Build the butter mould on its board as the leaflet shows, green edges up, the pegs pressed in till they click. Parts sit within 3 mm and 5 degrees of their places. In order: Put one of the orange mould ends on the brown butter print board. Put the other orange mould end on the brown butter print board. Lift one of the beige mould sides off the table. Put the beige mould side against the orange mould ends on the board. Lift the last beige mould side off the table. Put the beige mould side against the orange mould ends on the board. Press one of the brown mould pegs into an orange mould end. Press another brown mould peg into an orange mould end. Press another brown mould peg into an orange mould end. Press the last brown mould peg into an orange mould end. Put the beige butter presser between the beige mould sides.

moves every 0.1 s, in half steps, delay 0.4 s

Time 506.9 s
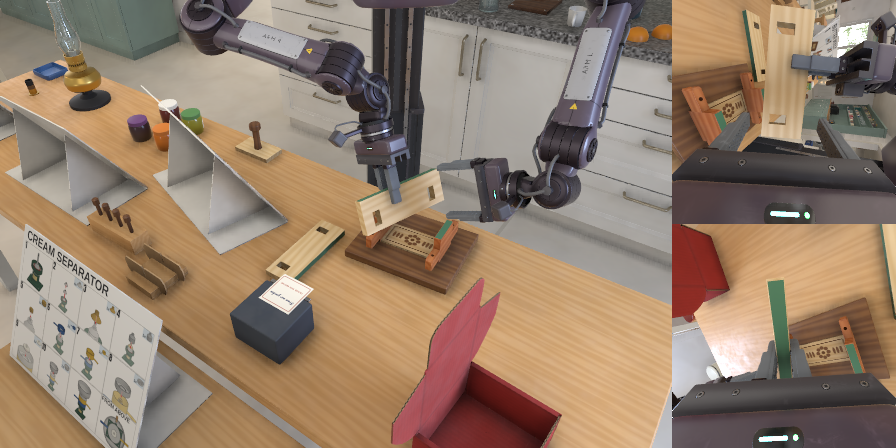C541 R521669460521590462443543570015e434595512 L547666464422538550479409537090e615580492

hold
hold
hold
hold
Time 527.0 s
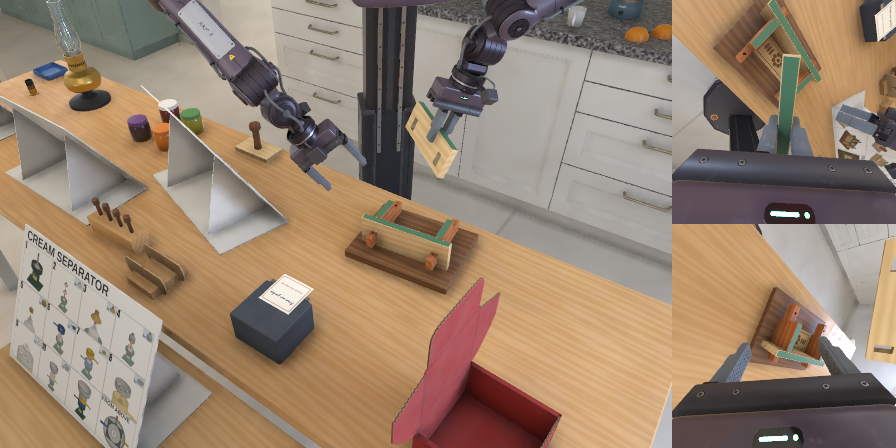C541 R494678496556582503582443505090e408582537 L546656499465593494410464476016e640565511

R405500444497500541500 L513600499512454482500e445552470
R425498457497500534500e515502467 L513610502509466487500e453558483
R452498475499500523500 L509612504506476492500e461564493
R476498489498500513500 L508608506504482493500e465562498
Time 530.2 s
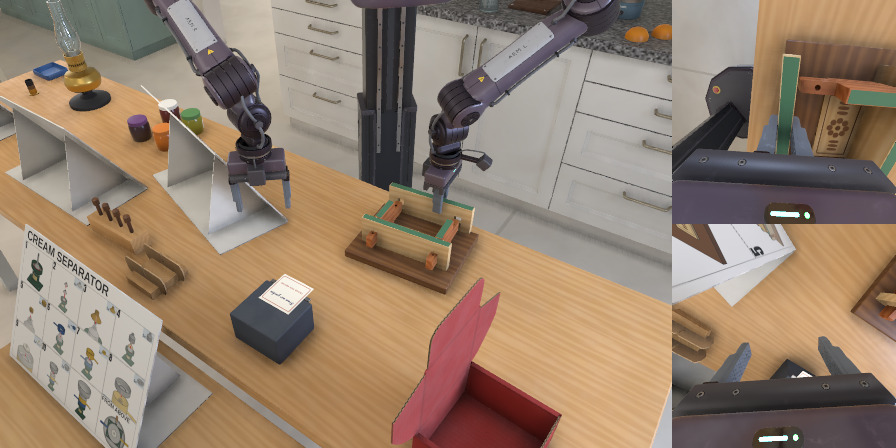C541 R453679472500600500600500507090e411580526 L552704496499600500447500415016e612589501

L481500468
L483500472
L487498479
L492498487
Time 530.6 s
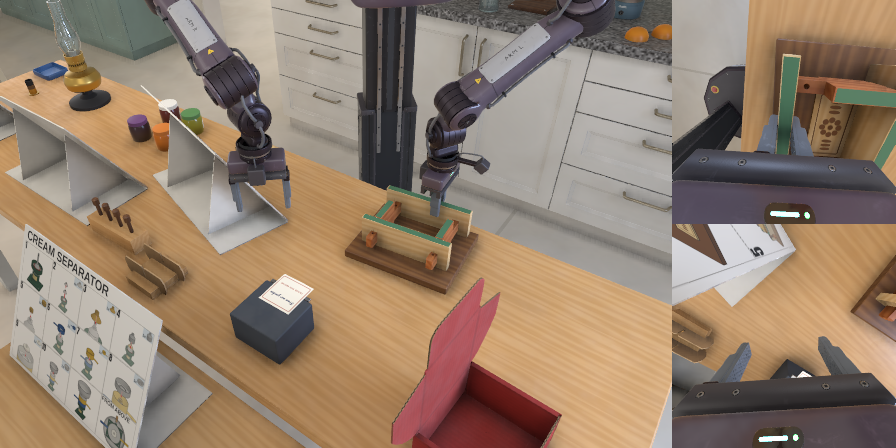C541 R453679472500600500600500507090e412580526 L549704492499600501447500415016e609589500

L497498493
hold
hold
R488492497500498500460 L502500501499500502518
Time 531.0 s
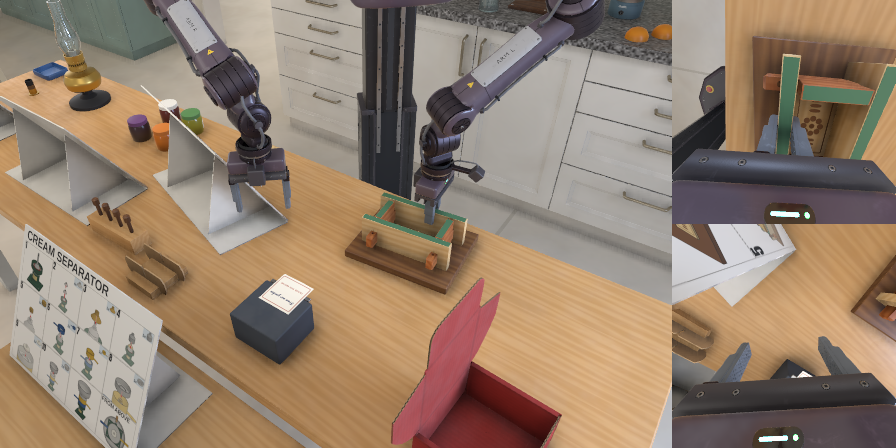C541 R453679472500600500600500507090e412580526 L545704486500600501447500415016e604589499

R472486488500496500460 L502496501e495494497
R447474474500492500460 L502484501500500500500
R422464465500488500460 L501468503
R405460462500484500468 L505444503
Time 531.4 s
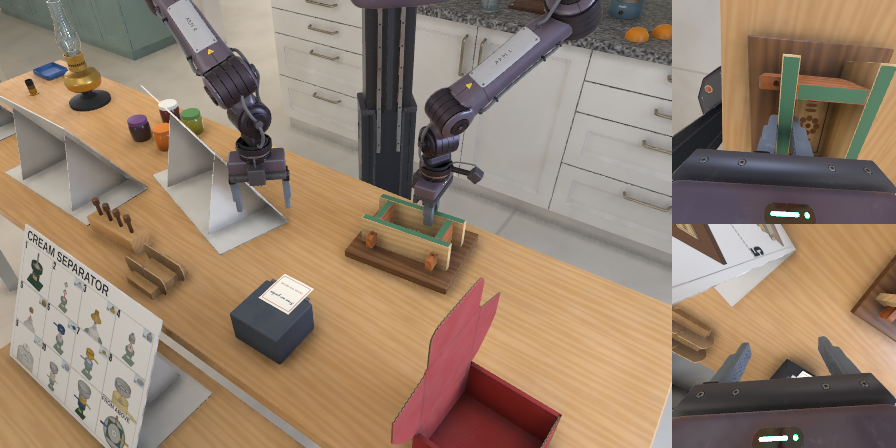C541 R453679472500600500600500507090e411580526 L545704485499600501447500415016e603590499

R395464466500480500500 L517428504
R389468476500476500500 L554442502
R387474485499474502500 L591466501
R385482495499472502500 L613480501e584462525
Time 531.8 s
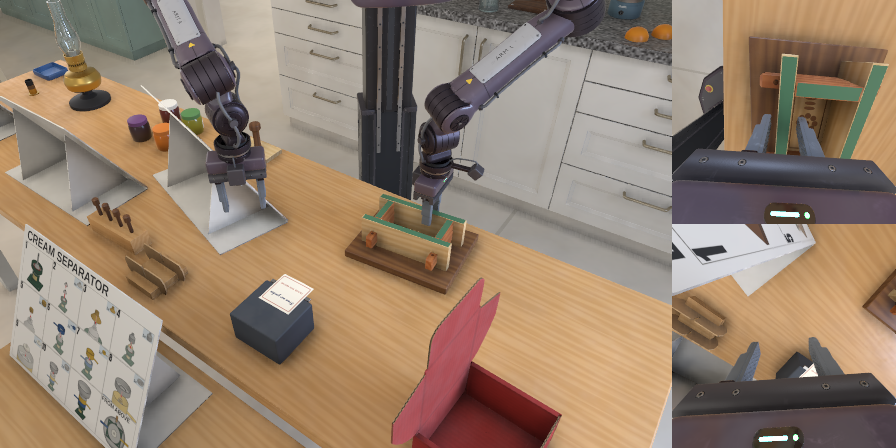C541 R441674466500600500599500513057e410576528 L545700485499600501447500415034e604587498

R385490502500470500500 L618482500
R383500513500466500500 L616482499
R382510524499464502500 L615484498
R389520539499464502500 L614484499
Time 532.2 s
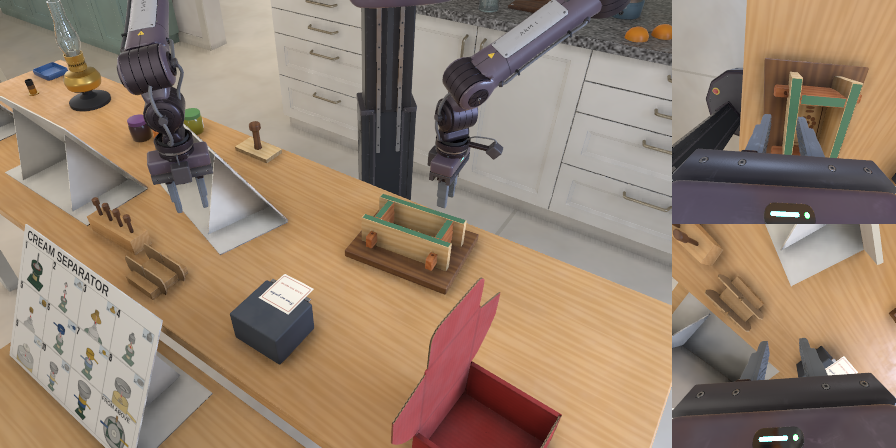C541 R416668460500600500596500530040e408572529 L555688485499600500447500415034e617579499

R398528552499462502500 L615484500e561468553
R414542567499464502500 L618484500
R433552578499466502500 L614484499
R461558583501472503500 L608484500
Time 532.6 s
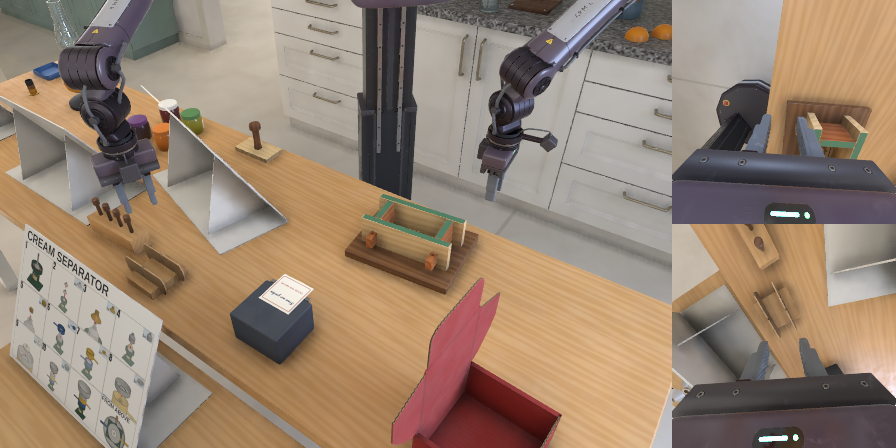C541 R390668462501600500585499552040e408571529 L581685484499600501447500415034e636571509

R484556581501478503500 L599486499e534496554
R498542561500486500500 L572490500
R500524539500492500500 L545494501
R500512517 L520498499
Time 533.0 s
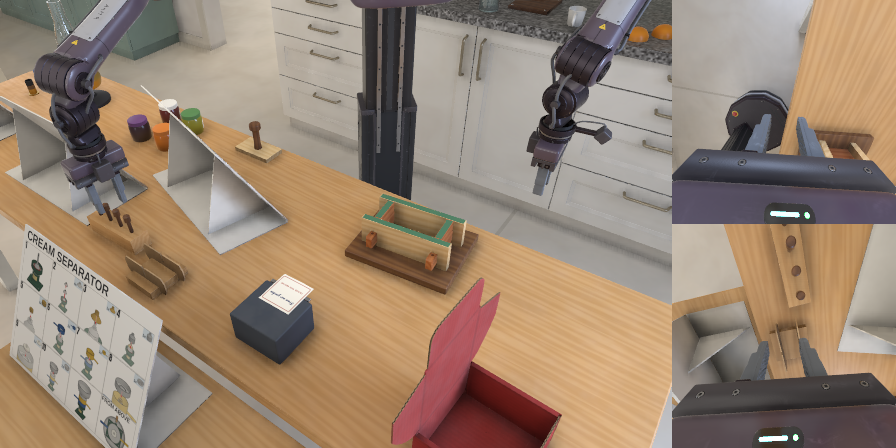C541 R371677476501600500568499573040e407573532 L606681484499600501447500415034e650565523

L507500500
hold
hold
hold
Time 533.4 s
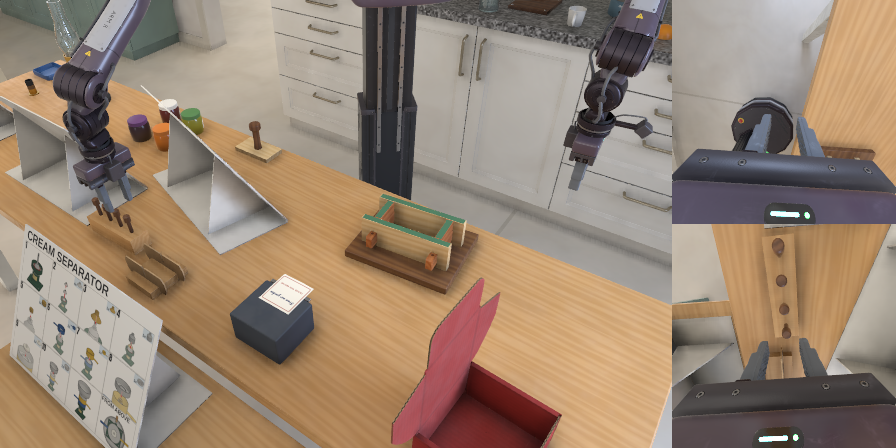C541 R368687490500600501558500581040e405574538 L623679483499600501447500415034e655564532

hold
hold
R503498502
hold
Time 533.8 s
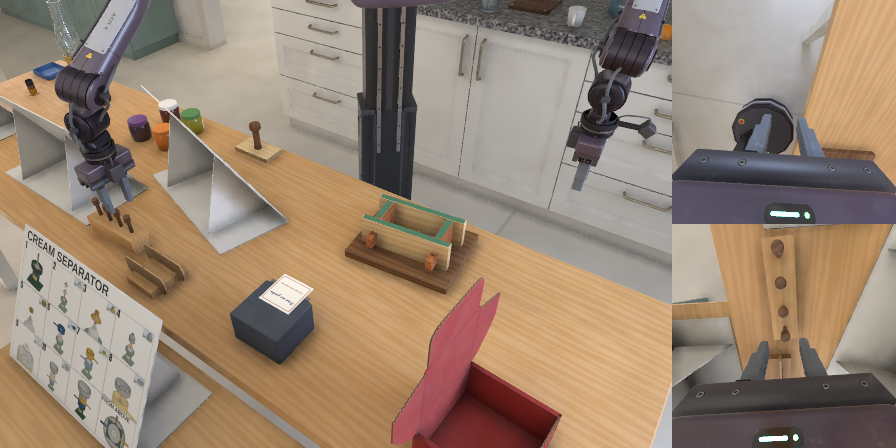C541 R368688489500600501558499581040e405574538 L623679483499600501447500415034e655564532

L501500503
hold
hold
hold
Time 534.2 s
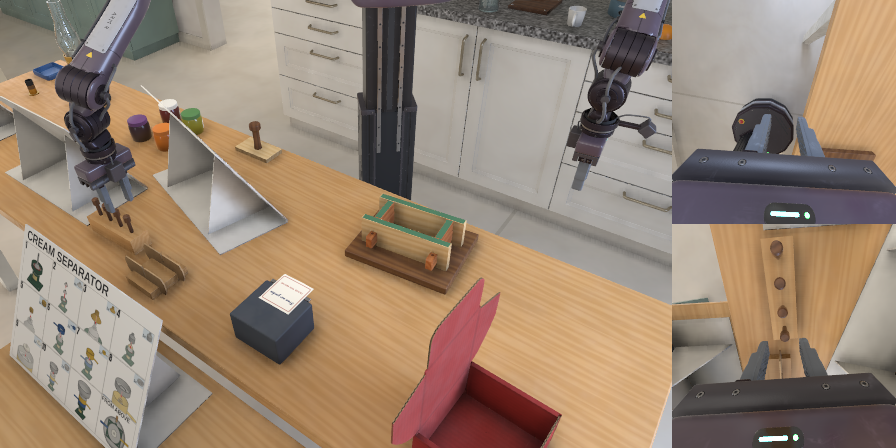C541 R368687490500600501559500581040e405574538 L623679483499600501447500415034e655564532

R503508502
R503522502
R505534503498500499500 L502500501
R503540502
R502536504
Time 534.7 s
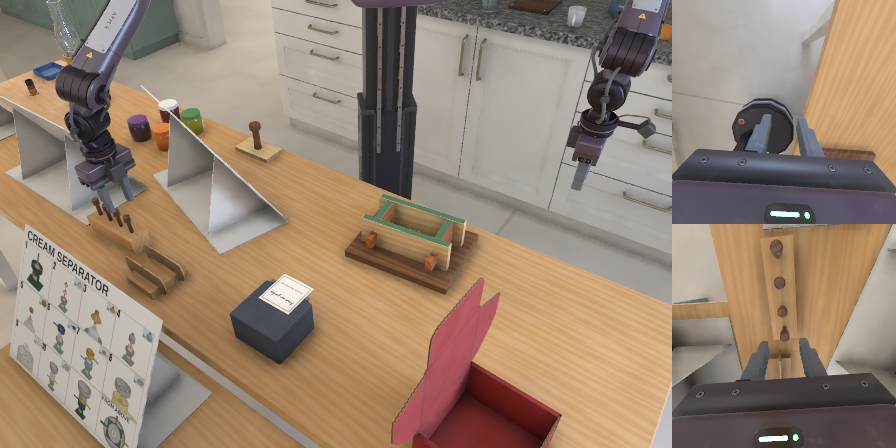C541 R368688490500600501559500581040e405574538 L623679483499600501447500415034e655564532

R503526502499500502500
R502512504
hold
hold
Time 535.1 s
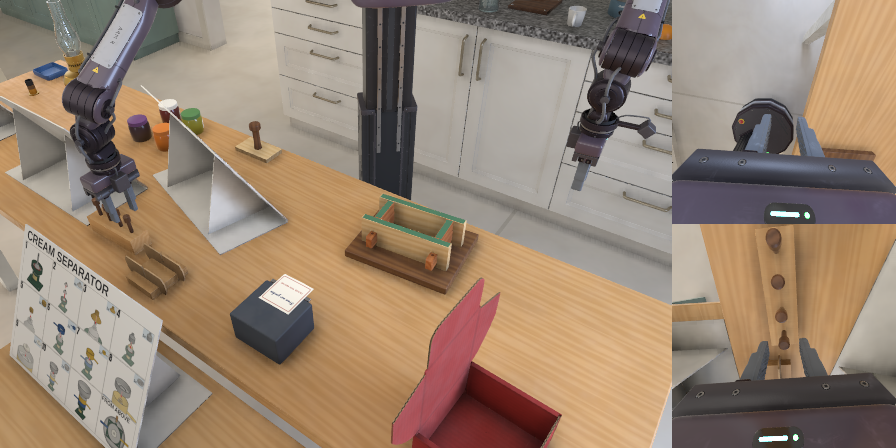C541 R369696490501600500559500581040e407579535 L623679483499600501447500415034e655564532

R502496501500500500460
hold
hold
hold
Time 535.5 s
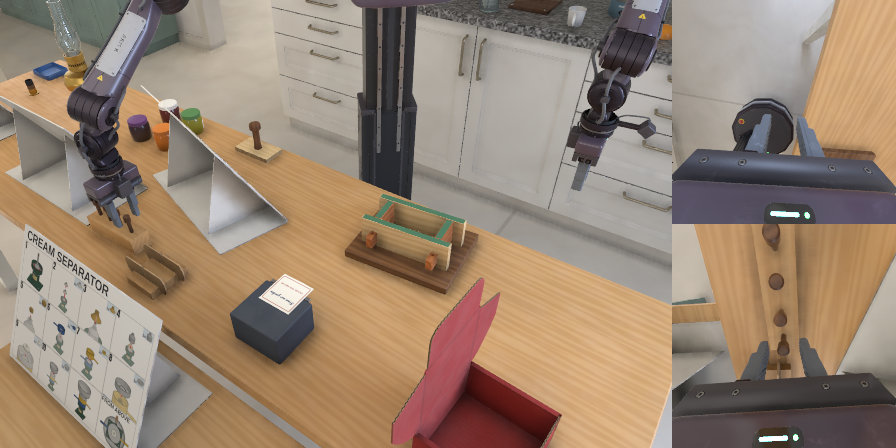C541 R369699490500600500559500581040e409582534 L623679483499600501447500415034e655564532

hold
hold
hold
hold
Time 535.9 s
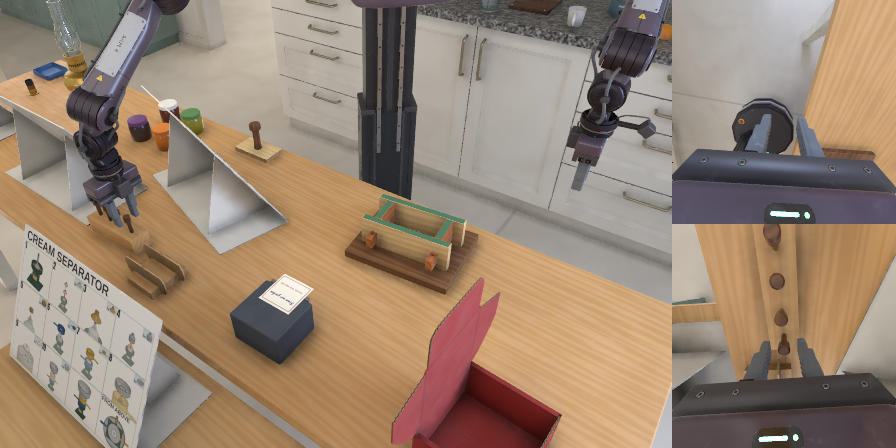C541 R369699490500600500559500581027e409582534 L623679483499600501447500415034e655564532

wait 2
R503482502
R503464502
R502446504
R504436501
R514436483500494500500
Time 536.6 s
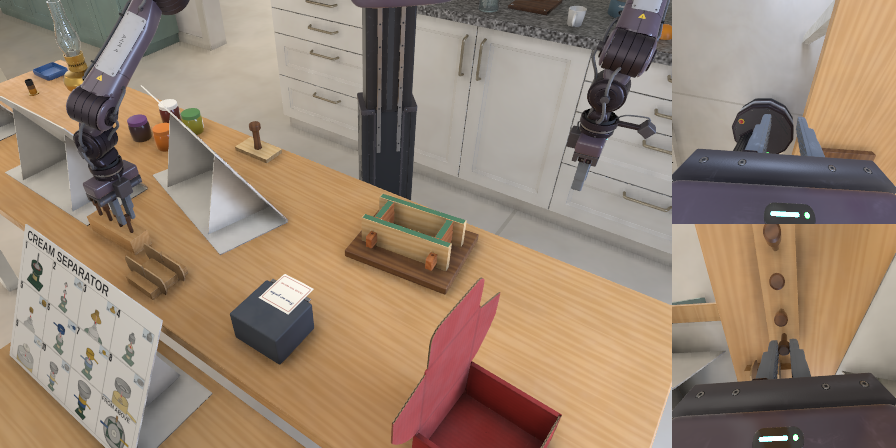C541 R369699490500600500559500581014e409582534 L623679483499600501447500415034e655564532

R530442462500486500500
R549442441500480500500
R568440428500474500500e503490473
R587446431500468500500e505490472
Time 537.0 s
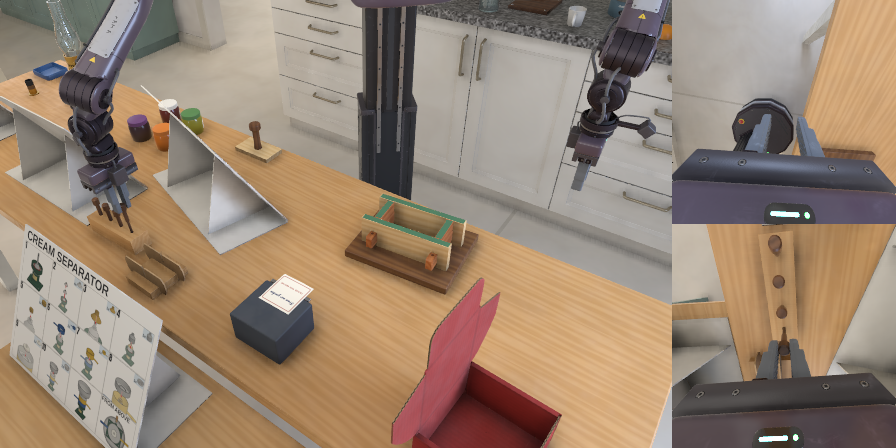C541 R369688490500600500559500581014e405574539 L623679483499600501447500415034e655564532

R600454442500466500500
R608462454500464500500
R612466462500464500500
R618472468500464500500
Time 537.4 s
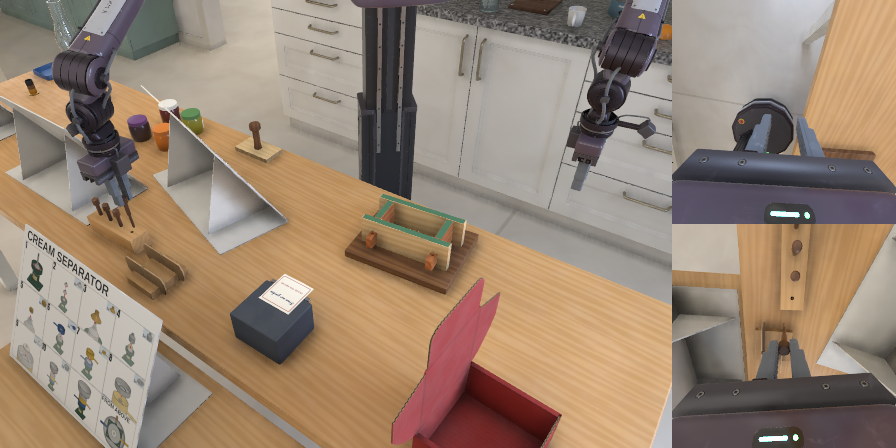C541 R379675477500600500546500589014e405569537 L623679483499600501447500415034e655564532

R622478473501464498500
R623482479501464498500
R625484486500464500500
R625490493500466500500
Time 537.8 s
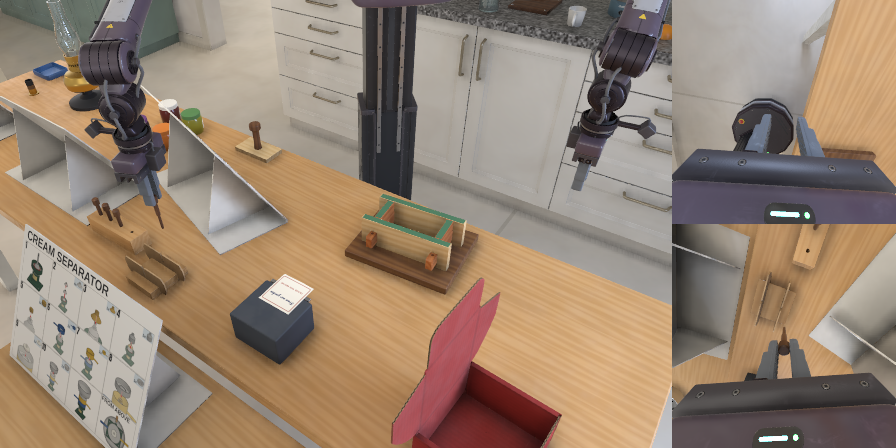C541 R402667465499600500520501598014e405568534 L623679483499600501447500415034e655564532

R625492497500466500500e527514453
R626496503500466500500e531508446
R626500505501466498500e537500441
R625504512501468498500e542492437
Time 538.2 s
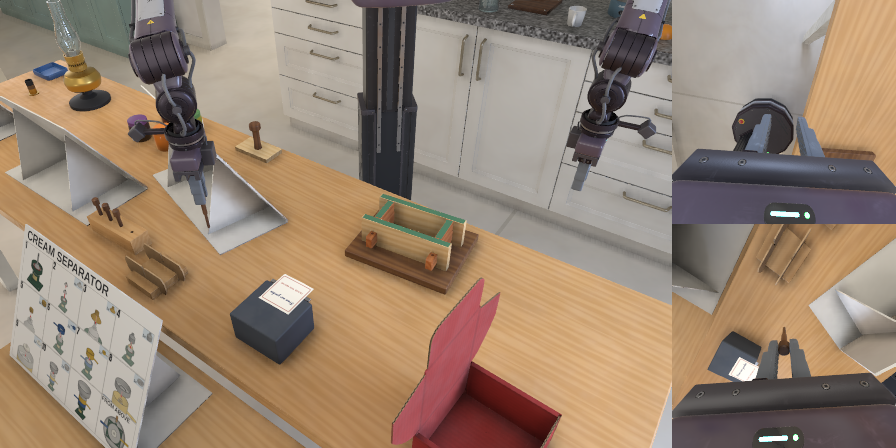C541 R429663460500600500492500600014e408571527 L623679483499600501447500415034e655564532

R621508517498470499500e547492438
R621512524498470499500e554496438
R620516530500470500500e564504437
R614522538500472500500e570516443
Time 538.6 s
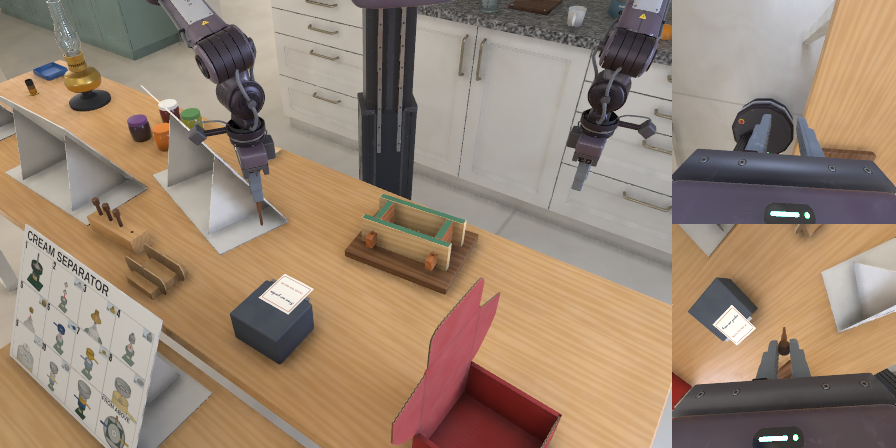C541 R456662460500600500467500594014e415572517 L623679483499600501447500415034e655564532

R610528545500474500500
R602530549500478500500
R591528547501482498500
R565522536499486497500
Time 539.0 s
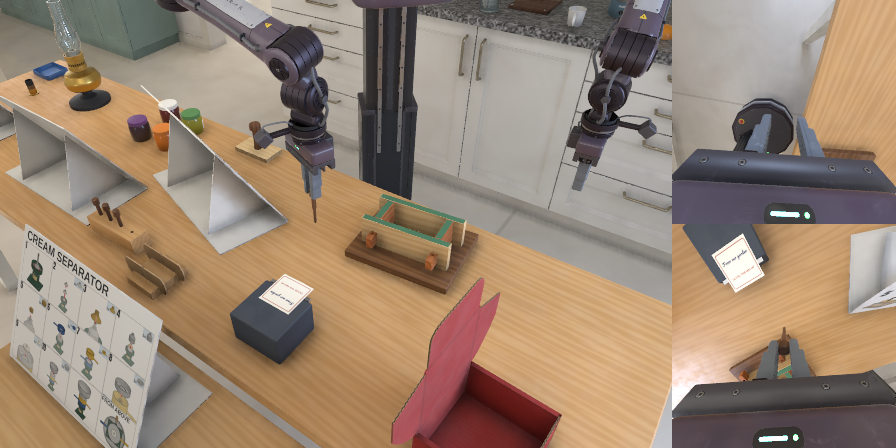C541 R484665464500600500446500584014e426571503 L623679483499600501447500415034e655564532

R538514523498492499500
R515506513500496500500
hold
hold
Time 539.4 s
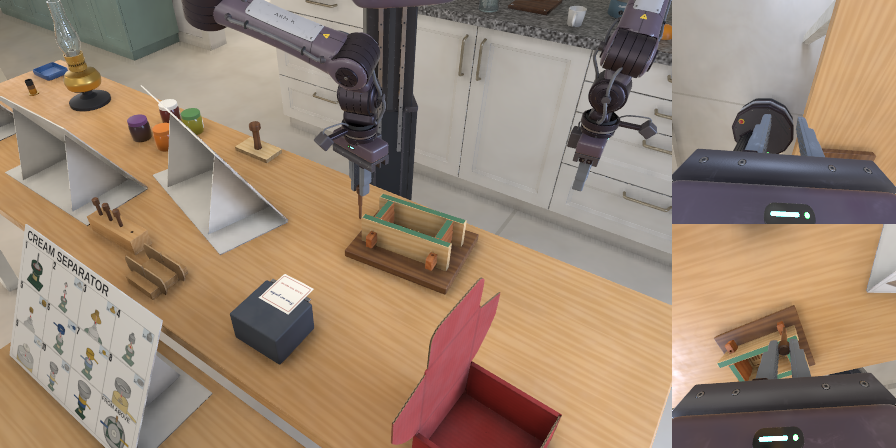C541 R509672475500600500431500572014e443579494 L623679483499600501447500415034e655564532

hold
hold
hold
hold
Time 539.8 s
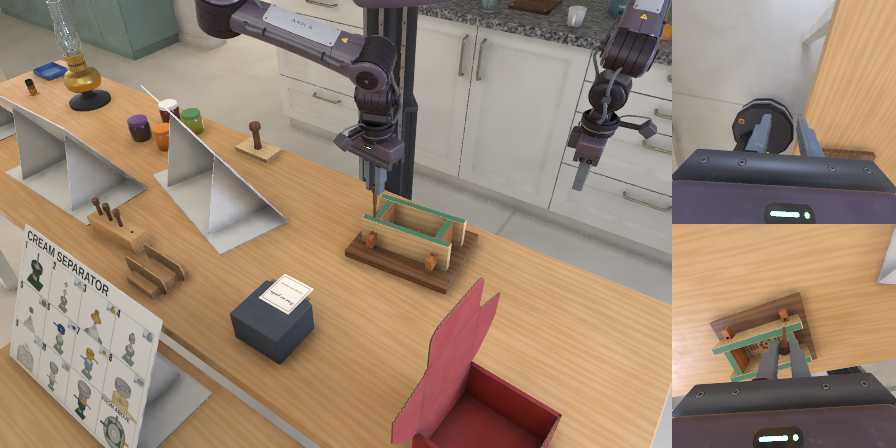C541 R512674477500600500429500570014e445580493 L623679483499600501447500415034e655564532

hold
R494500501
hold
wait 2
R493510503505500496500
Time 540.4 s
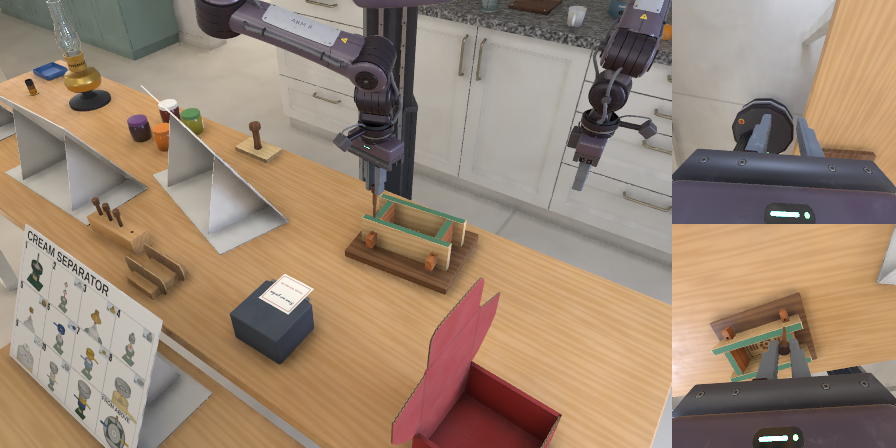C541 R512674476500600500429500570014e445580493 L623679483499600501447500415034e655564532

R492522502507500493500
R492534502506500494500
R493542503502500497500
R498538503
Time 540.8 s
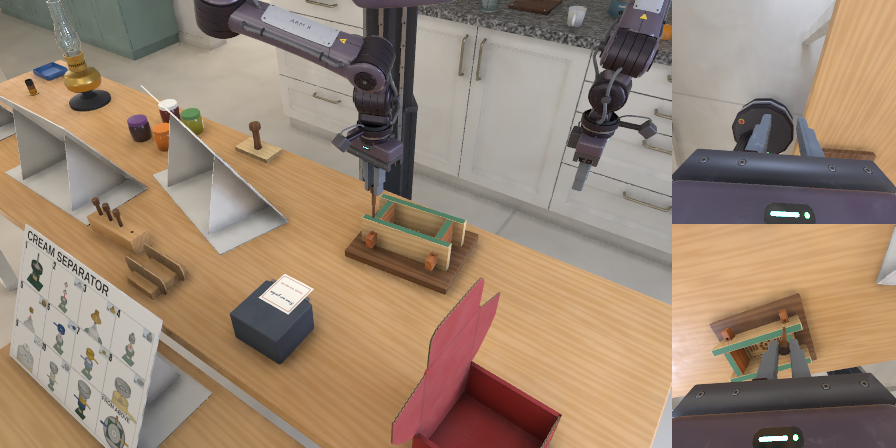C541 R512674476500600500429500570014e444580493 L623679483499600501447500415034e655564532

R501528503
R499518502500500500500
R498514503
hold
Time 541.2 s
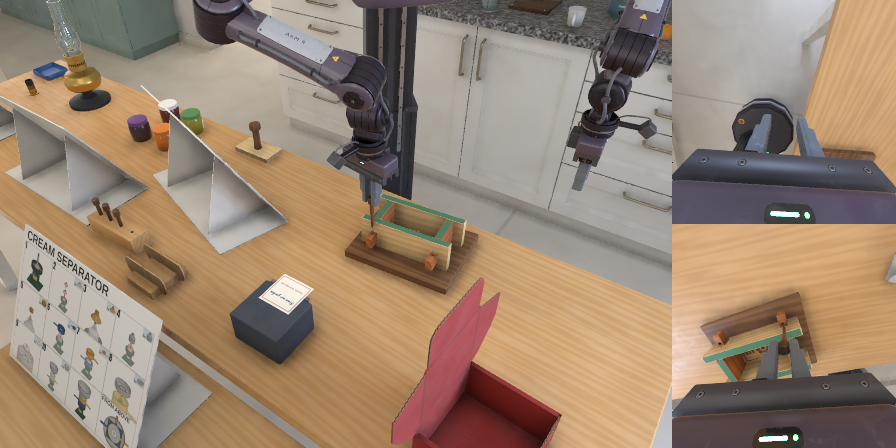C541 R510682476503600504429499570014e443583495 L623679483499600501447500415034e655564532

R499506504
hold
hold
R498498503
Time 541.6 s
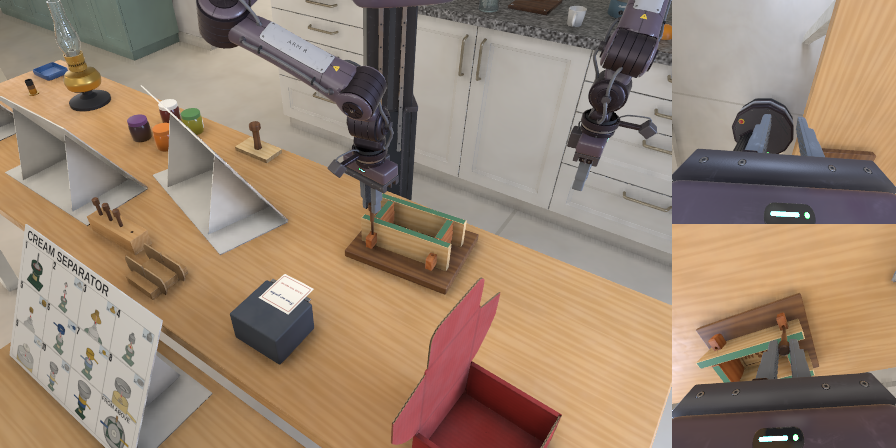C541 R510685476503600504429499570014e444585495 L623679483499600501447500415034e655564532

R498492503
hold
hold
hold
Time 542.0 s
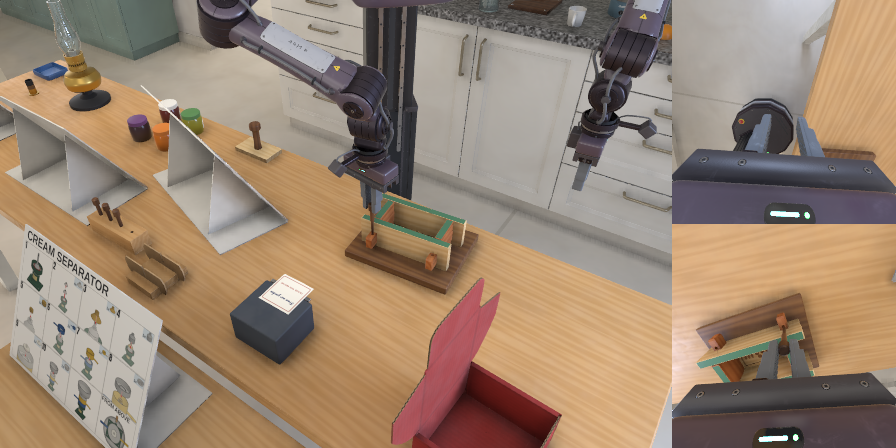C541 R511685476503600504429499570014e445585495 L623679483499600501447500415034e655564532

hold
R498502503
R499504502
R499506502
R499506502
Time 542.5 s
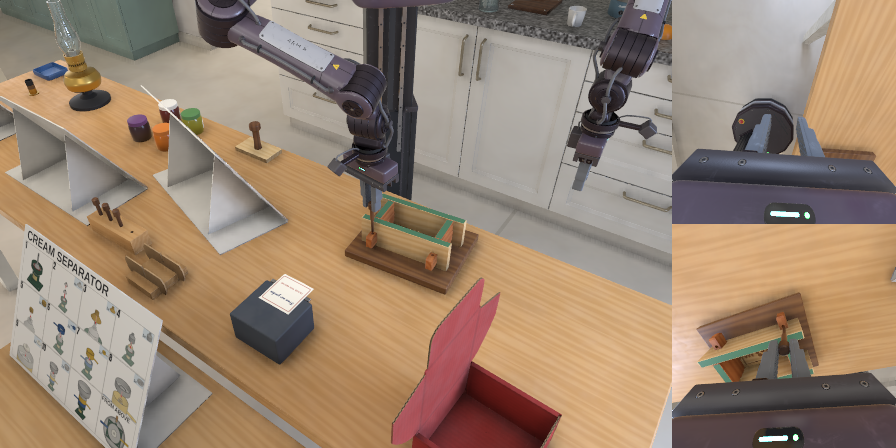C541 R510685476503600504429499570014e444585495 L623679483499600501447500415034e655564532

R498506503
R498506503501500498500
hold
hold
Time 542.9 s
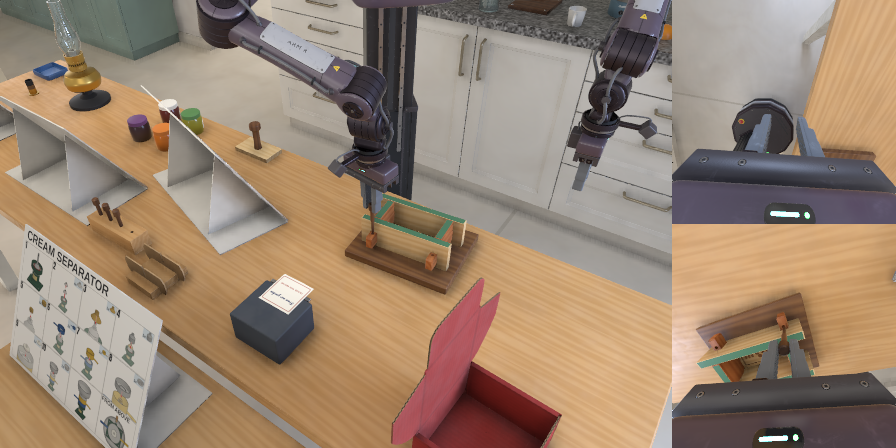C541 R511685476503600504429499570014e445585495 L623679483499600501447500415034e655564532

hold
hold
R498500503
R498496503
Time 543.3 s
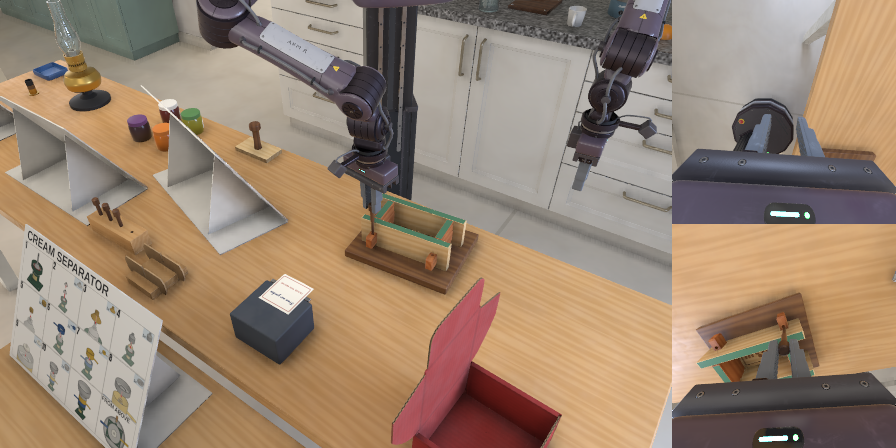C541 R511685476504600505429499570014e445585495 L623679483499600501447500415034e655564532

R496500502
R499506502
hold
R498500503
